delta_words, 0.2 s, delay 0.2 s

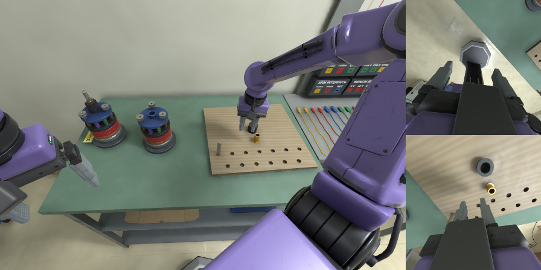R 167 484 468, 0 100 0, 99 0 -11, 32. L -239 284 120, 0 100 0, 82 0 57, 94. Base. Head -34 49. Camera 591, 0 75 66, 100 0 0

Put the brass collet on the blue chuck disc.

R right 54 down 15 away 1 ccw 8 tipright 1 L left 1 B500500500
